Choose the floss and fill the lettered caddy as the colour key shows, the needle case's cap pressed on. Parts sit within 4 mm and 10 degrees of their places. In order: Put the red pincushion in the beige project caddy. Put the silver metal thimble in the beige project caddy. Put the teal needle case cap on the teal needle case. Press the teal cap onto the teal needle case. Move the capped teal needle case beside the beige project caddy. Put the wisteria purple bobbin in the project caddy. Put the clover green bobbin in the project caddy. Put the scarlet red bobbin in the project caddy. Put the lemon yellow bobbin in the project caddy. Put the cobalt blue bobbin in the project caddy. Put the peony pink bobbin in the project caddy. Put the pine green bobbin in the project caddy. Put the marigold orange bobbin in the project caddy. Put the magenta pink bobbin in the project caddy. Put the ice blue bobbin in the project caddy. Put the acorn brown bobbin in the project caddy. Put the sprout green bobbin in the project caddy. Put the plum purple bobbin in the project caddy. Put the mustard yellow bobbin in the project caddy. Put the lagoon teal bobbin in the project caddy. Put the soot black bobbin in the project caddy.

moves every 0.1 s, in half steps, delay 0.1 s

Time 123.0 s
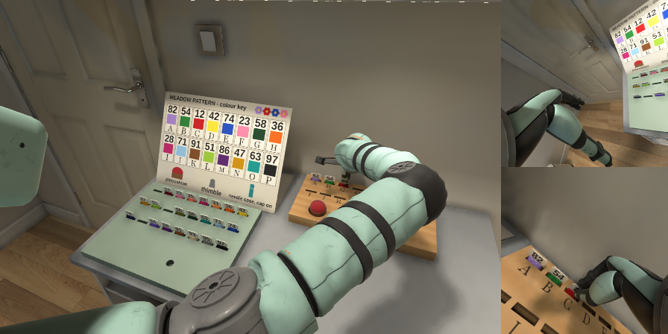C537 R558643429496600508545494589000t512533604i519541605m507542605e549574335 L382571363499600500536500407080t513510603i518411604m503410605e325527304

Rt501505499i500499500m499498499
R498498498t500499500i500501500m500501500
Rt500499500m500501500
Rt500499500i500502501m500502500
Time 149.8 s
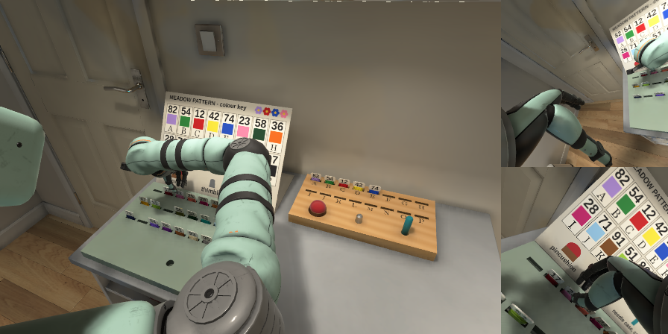C537 R435641428500600500541500591014t513526604i520552605m505553605e490581370 L382571363500600500536500407080t513510603i518411604m503410605e325527304

R502508498
R502518498t500503500i500498500m500498500
R502518498t500505500i500496500m500496500
R502512498m500496500
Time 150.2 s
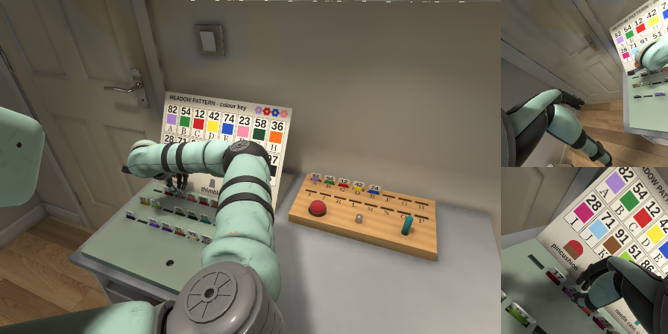C537 R435644428500600500541500591012t513527605i520552605m505552605e489582370 L382571363500600500536500407080t513510603i518411604m503410605e325527304

R502506498t500505500i500496500m500495500
Rt500505500i500496500m500495500
R500498498i500495500m500495500
Rt500505500i499495500m500495500
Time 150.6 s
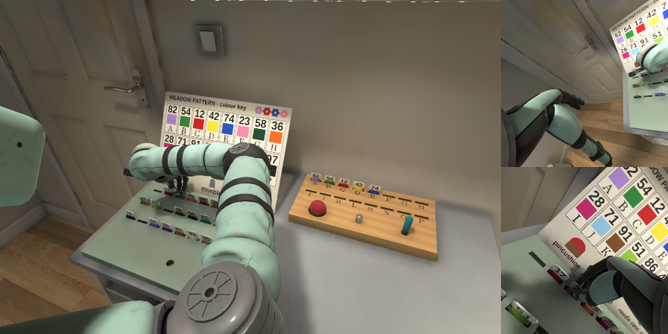C537 R435646428500600500541500591000t513533605i521546605m505545605e489584370 L382571363500600500536500407080t513510603i518411604m503410605e325527304

Rt500501500i499498500m500499500
R502496496t500509497i499498499m500498498
R502484496t501516493i498495497m499495496
R500468498t502519491i498492496m499492495
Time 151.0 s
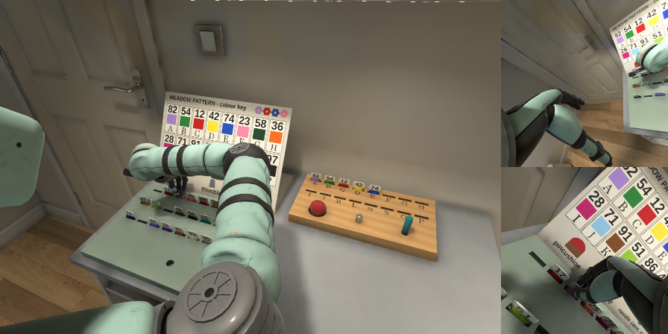C537 R435644428500600500541500591000t513535604i520545605m505545605e490583370 L382571363500600500536500407080t513510603i518411604m503410605e325527304

R500448498t502517492
R504436494i498490496m500491495
R523438484m500491496e526458496
R546446469i498491496
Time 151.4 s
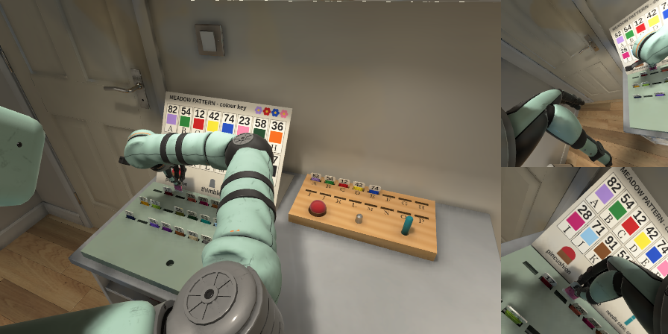C537 R436634427500600501541499591000t513536604i520545605m505544605e491579370 L382571363500600500536500407080t513510603i518411604m503410605e325527304

R571462455
R590480448498500500500
R600492447
R602496449
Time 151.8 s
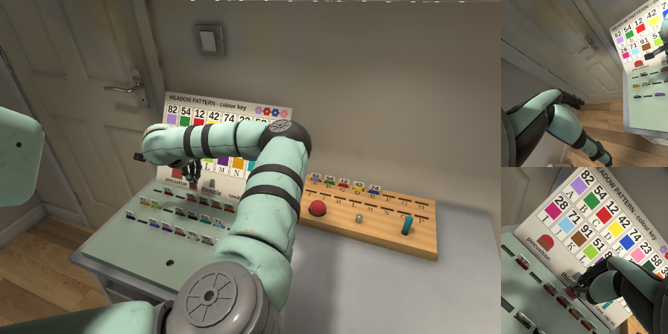C537 R452628417499600501541499591000t513536604i520545605m505544605e507571366 L382571363500600500536500407080t513510603i518411604m503410605e325527304

R604498451
R603498455
R605498459
R607498463
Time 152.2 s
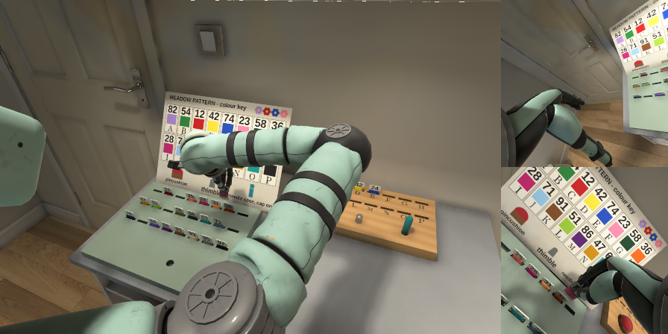C537 R477628406499600501541499591000t513536604i520545605m505544605e534568351 L382571363500600500536500407080t513510603i518411604m503410605e325527304

R608498470
R610498474
R610498480
R609498484
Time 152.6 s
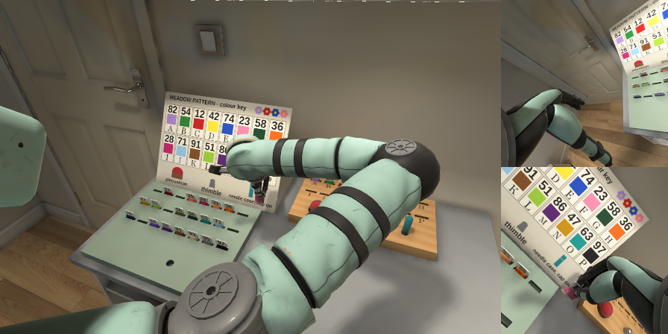C537 R501628401499600500541500591000t513536604i520544605m505544605e548565333 L382571363500600500536500407080t513510603i518411604m503410605e325527304

R609496490
R609496494
R610496500500502498500
R610496504
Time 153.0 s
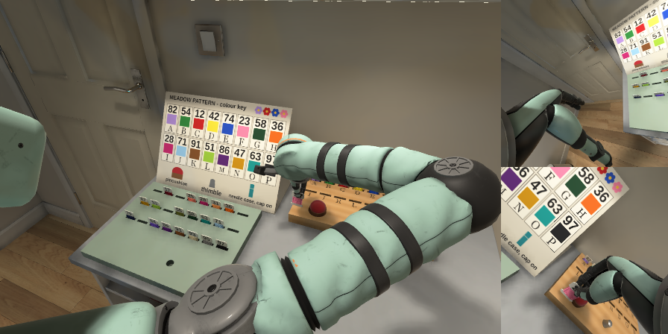C537 R526628400500600500541500591000t513536604i520545605m505544605e554561317 L382571363500600500536500407080t513510603i518411604m503410605e325527304

R608496510
R607496514
R607496518
R607496524
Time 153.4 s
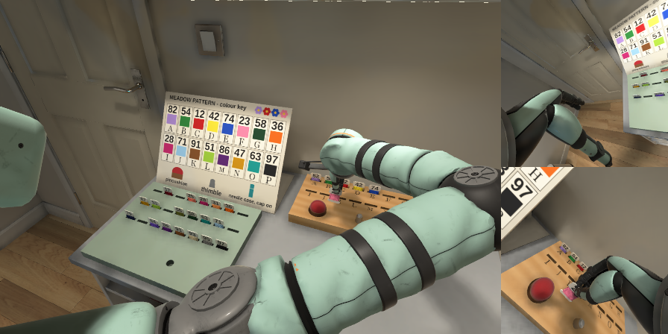C537 R550628403500600500541500591000t513536604i520545605m505544605e556560312 L382571363500600500536500407080t513510603i518411604m503410605e325527304

R606496528
R604496531
R596498533500500498500
R586498532i498492497m499490495
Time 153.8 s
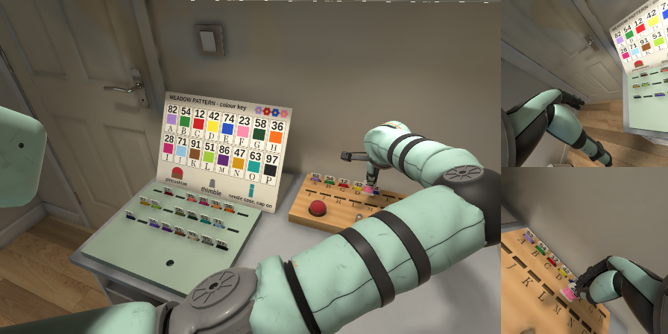C537 R573628410500600500541501591000t513536604i520545605m505544605e555563318 L382571363500600500536500407080t513510603i518411604m503410605e325527304

R570502529
R554506524e485526547
R533510514e487520535
R516510507e490512525
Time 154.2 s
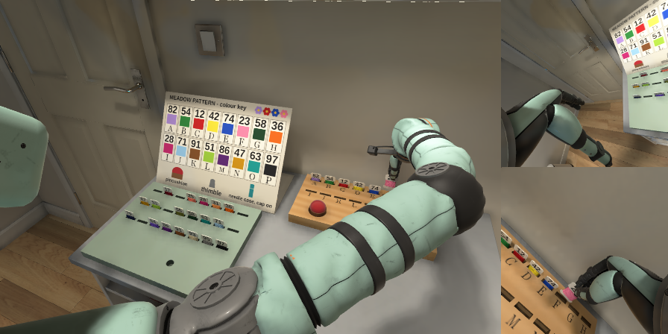C537 R586630415500600500541500591000t513536604i520545605m505544605e553568326 L382571363499600500536500407080t513510603i518411604m503410605e325527304

R506506502e493508514
hold
hold
hold
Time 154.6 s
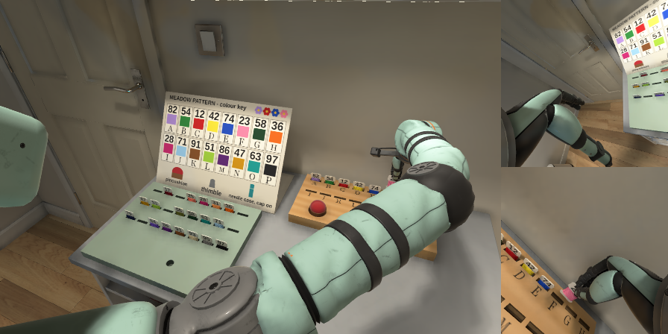C537 R587631416500600500541500591000t513536604i520545605m505544605e552569327 L382571363499600500536500407080t513510603i518411604m503410605e325527304

hold
R496496498
R494496498
R494496498
hold
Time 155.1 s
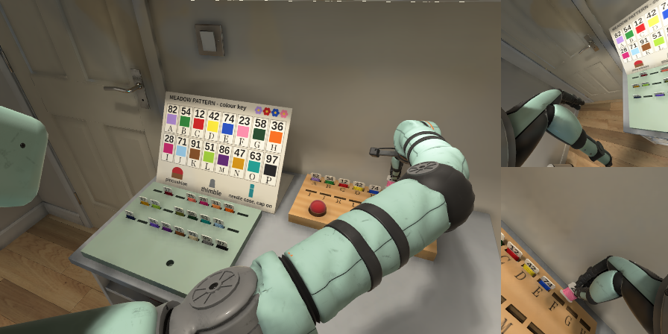C537 R587631416500600500541500591000t513536604i520545605m505544605e552569327 L382571363499600500536500407080t513510603i518411604m503410605e325527304

hold
hold
hold
hold
hold
Rt501516493m499490494
hold
R498494496
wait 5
R498496498
hold
hold
R498502496506496498500
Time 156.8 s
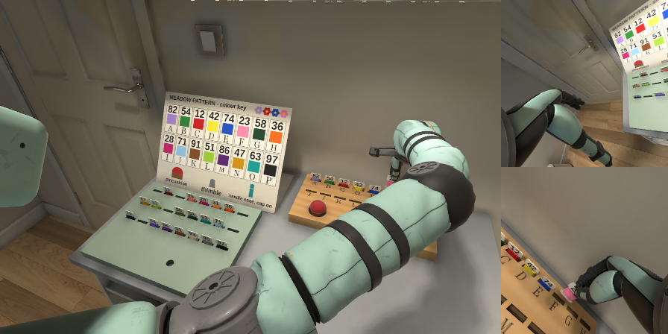C537 R587631416500600500541500591000t513536604i520545605m506544605e552569327 L382571363499600500536500407080t513510603i518411604m503410605e325527304

R498510494512490497500
R499516492514490495500
R499516492512492495500
R498516494
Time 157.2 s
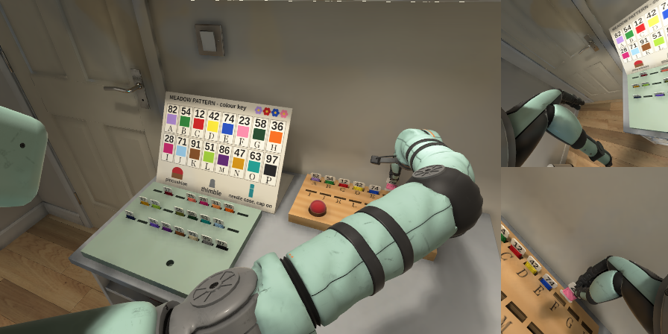C537 R587634415503600508536491593000t513536604i520545605m506543605e554569324 L382571363500600500536500407080t513510603i518411604m503410605e325527304

R498516496504498500500
R498514498
R498512498500500500500
R498510498i499493497m498490494
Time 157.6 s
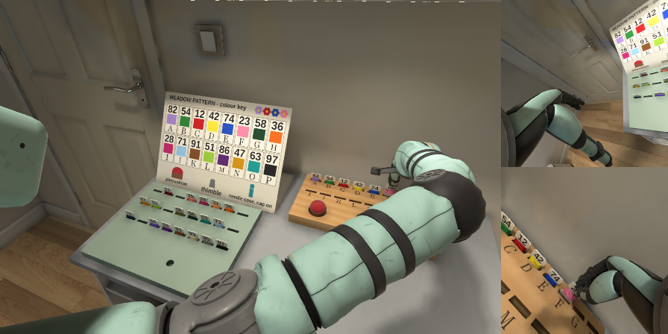C537 R587639415503599511534489593000t513536604i520545605m506543605e554571325 L382571363500600500536500407080t513510603i518411604m503410605e325527304

R498508498
R498504498
R498502498
R498500498
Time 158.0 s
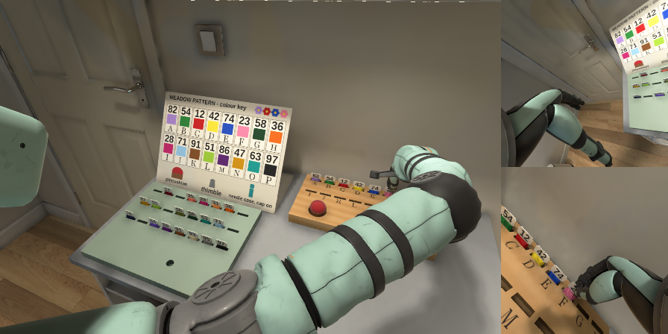C537 R587641415503599510534489593000t514536604i520545605m507543605e554572325 L382571363499600500536500407080t513510603i518411604m503410605e325527304

hold
hold
Rt500512495i499495498m498492495
R498498498t500504499i500498500m499497499
Rt500499500i500501500m500501500
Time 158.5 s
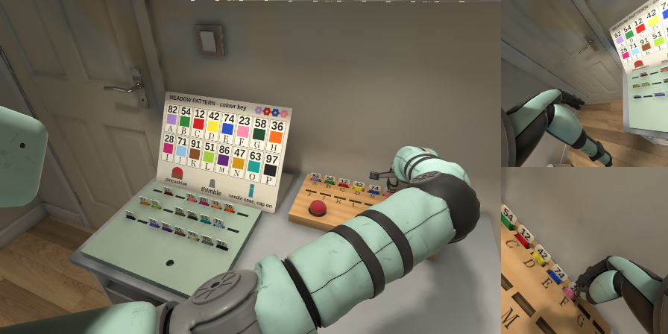C537 R587642415503599510534489593000t513535604i521545605m507543605e554572325 L382571363499600500536500407080t513510603i518411604m503410605e325527304

Rt500499500i500501500m500501500
R496494496t500499500i500502500m500502500
R496490498t500498500i500503500m500502500
R498480498t500494500i500506500m501507500
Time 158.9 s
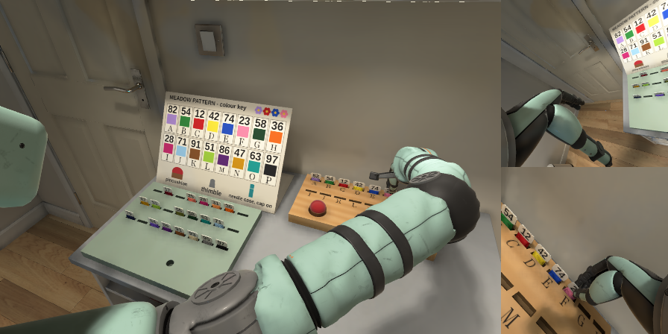C537 R587642415503599510534489593001t514533605i521547605m507546605e554571325 L382571363499600500536500407080t513510603i518411604m503410605e325527304

R492472495t499493500m500507500
R471470488t499495500i499504500m499505500
R449474480
R426482473
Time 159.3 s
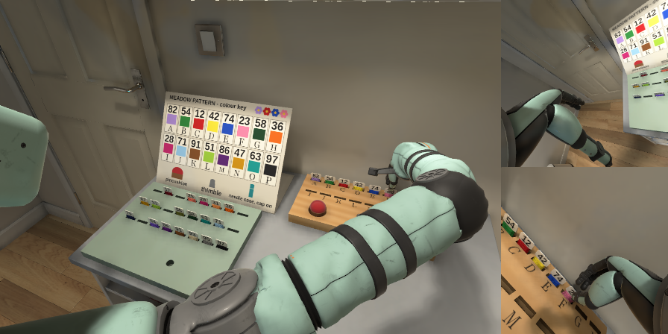C537 R583637414503599510534489593013t513527605i520552605m506552605e555567321 L382571363499600500536500407080t513510603i518411604m503410605e325527304

R408488469498502502500t500499500
R398494469
R394496470496500502500
R392498472496500502500
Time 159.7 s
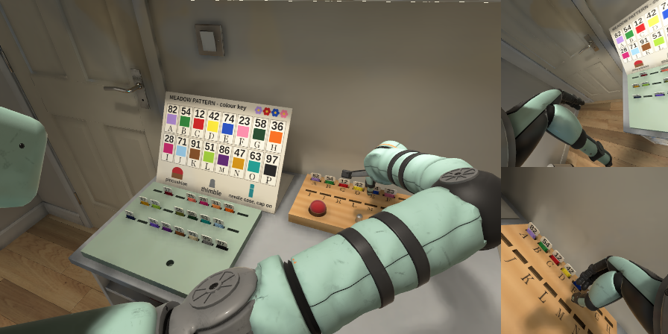C537 R566635409503599510535490593014t513526604i520553605m506552605e556563315 L382571363499600500536500407080t513510603i518411604m503410605e325527304

R391498476
R391496478498502502500
R391498478496502502500
R393498482496502502500
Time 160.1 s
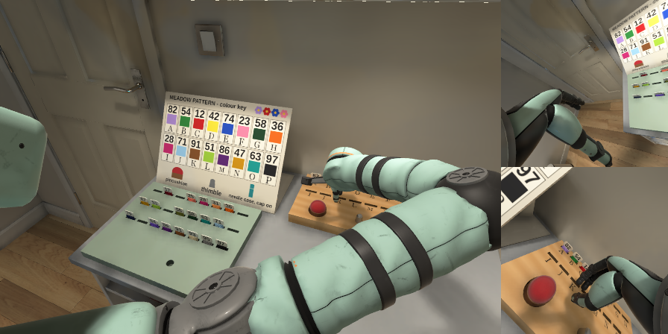C537 R539635403503600508537492593014t513526604i520553605m506552605e555562315 L382571363499600500536500407080t513510603i518411604m503410605e325527304

R393498484496502502500
R391496486496502502500
R390496490496500502500e476514562
R390498492496500502500e467514572
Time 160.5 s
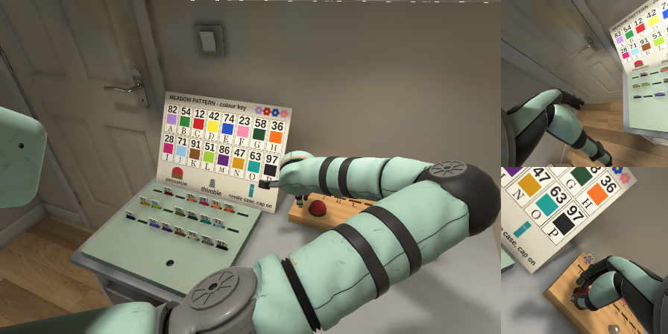C537 R519635401502600506538494592014t513526604i520553605m506552605e553565322 L382571363499600500536500407080t513510603i518411604m503410605e325527304

R392496494e459514575
R392496496498502502500e452518579
R392496498496502502500
R392496502
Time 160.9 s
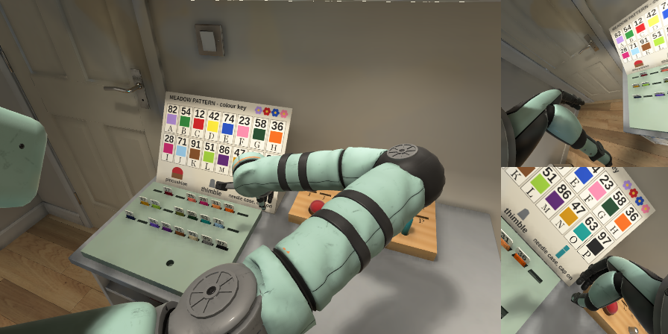C537 R492635400501600503539497592014t513526604i520553605m506552605e542569342 L382571363499600500536500407080t513510603i518411604m503410605e325527304

R391496504498502502500
R393498506498502502500
R393498506
R401500509
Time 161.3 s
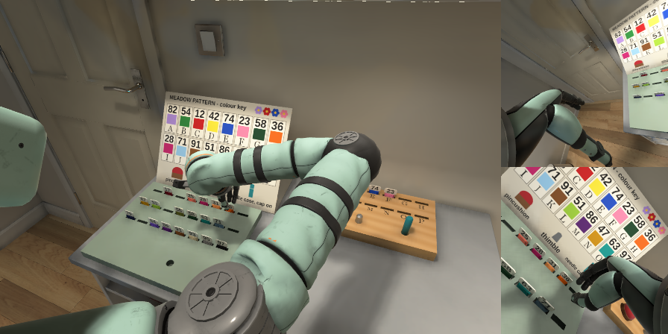C537 R472635402501600501540499592014t513526604i520553605m506552605e530571354 L382571363499600500536500407080t513510603i518411604m503410605e325527304

R411504510498500502500e415506544
R427510507
R445514506
R468516504
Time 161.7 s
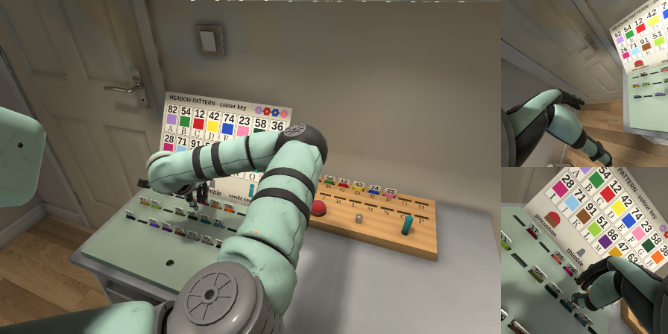C537 R452637404500600500541500591014t513526604i520553605m506552605e512572364 L382571363500600500536500407080t513510603i518411604m503410605e325527304

R486516499
R496508498
R500500498
hold
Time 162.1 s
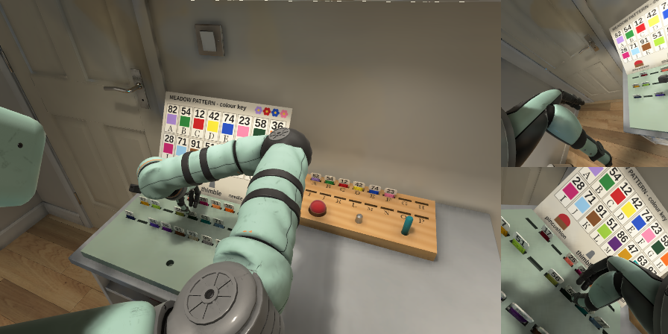C537 R447641405500600500540500592014t513526604i520553605m506552605e508575366 L382571363500600500536500407080t513510603i518411604m503410605e325527304

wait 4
R502498498
hold
R502498498
hold
hold
R500508498500502500500
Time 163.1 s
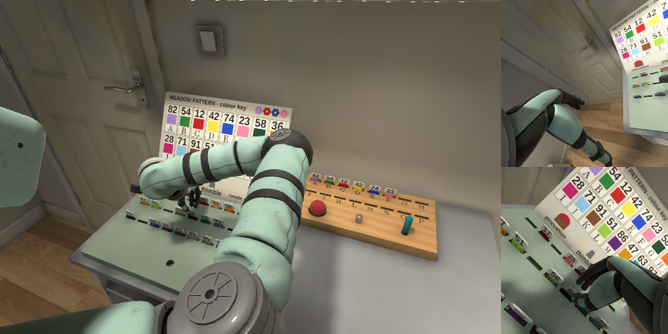C537 R448641405500600500540500592014t513526604i520553605m506552605e508575366 L382571363500600500536500407080t513510603i518411604m503410605e325527304

R498518498t500503500i500497500m500497500
R498518500t500505500i500495500m500495500
R500512500t500505500i500495500
R500506498t500505500i500494500m500495500
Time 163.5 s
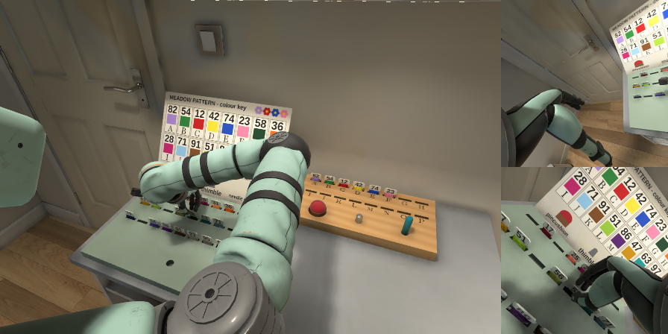C537 R447644405500600500541500591009t513528605i520550605m506550605e507577367 L382571363500600500536500407080t513510603i518411604m503410605e325527304

R500502496t500505500i500494500m500495500
Rt500505500i500494500m500495500
Ri500497500m500498500
Rt500507497i499496498m499497498
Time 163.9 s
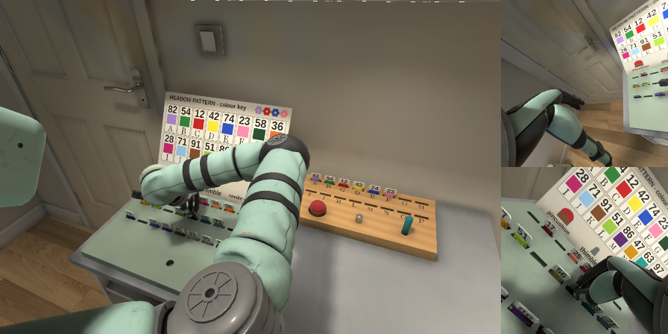C537 R447646405500600500541500591000t513533605i520544606m506545606e507578367 L382571363500600500536500407080t513510603i518411604m503410605e325527304

R502496498t501514494i498494497m499494496
R502486498t502519491i497491495m499492495
R500470498t502518492
R500452498i498490496m499491496
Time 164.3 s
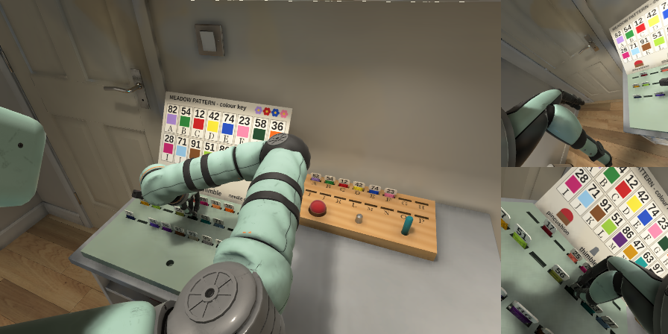C537 R448645405500600500541500591000t513535604i520544605m506544605e507578366 L382571363500600500536500407080t513510603i518411604m503410605e325527304

R502440498
R518438495
R541444491
R571460485
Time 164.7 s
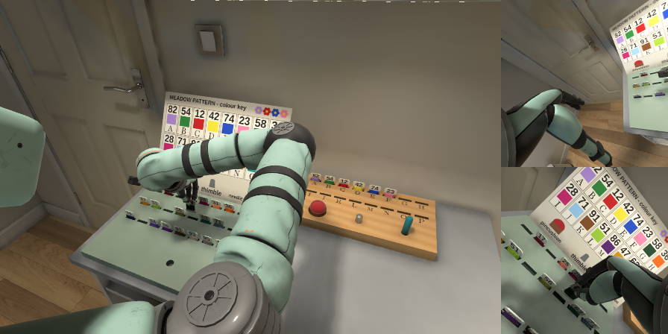C537 R450632404500600500541500591000t513535604i521543605m507544605e513569364 L382571363500600500536500407080t513510603i518411604m503410605e325527304

R593476483
R603488483
R607494486
R605498487
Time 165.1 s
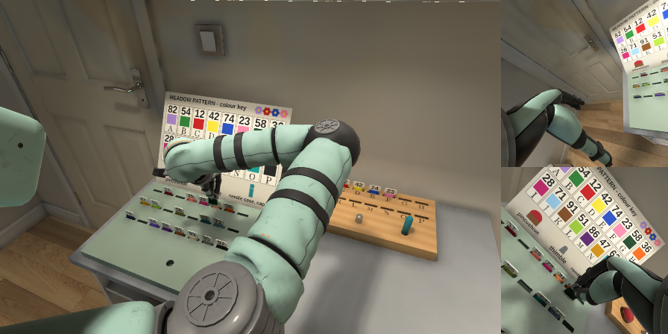C537 R468628402499600500541500591000t513535604i521542605m507544605e527567355 L382571363500600500536500407080t513510603i518411604m503410605e325527304

R605498487
R605496489
R605496493
R605498495t503518492i496492496m497490494
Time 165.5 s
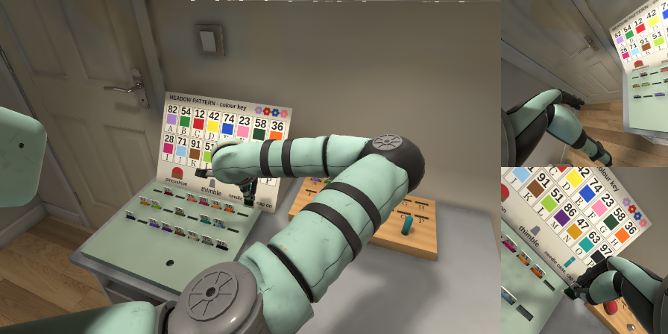C537 R494628399499600500541500591000t513535604i521542605m507544605e547565335 L382571363500600500536500407080t513510603i518411604m503410605e325527304

R604498497
R604496499500502498500
R604496499
R604496501i498490496m502493496
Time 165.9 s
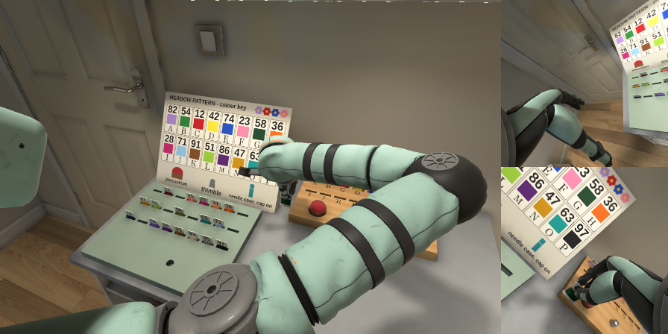C537 R514628399500600500541500591000t512535604i519544605m502543604e553563323 L382571363500600500536500407080t513510603i518411604m503410605e325527304

R604496505
R604496507
R604496509
R603496511
